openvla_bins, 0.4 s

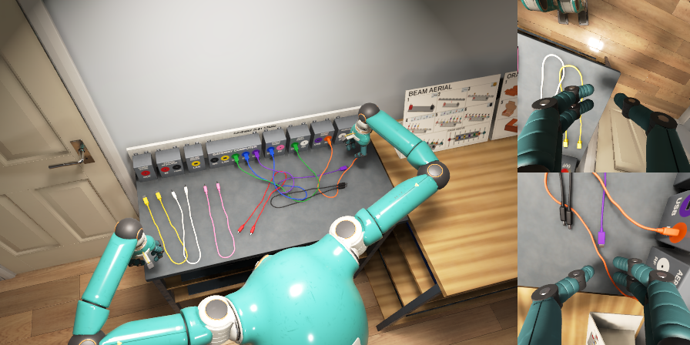R 379 -87 1549, 0 50 87, -42 -79 45, 25, tips 0 -21 146, 12 20 147, -12 20 147. L -360 281 1272, -2 52 86, -85 44 -28, 27, tips 0 23 146, 12 -21 147, -12 -21 147. Base. Camera 1384, 2 -53 -85

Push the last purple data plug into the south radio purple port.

108 134 145 128 127 127 49 128 128 128 128 128 128 128 128 128 128 128 128 128 128 128 54 128 128 128 128 128 128 128 128 128 128 128 128
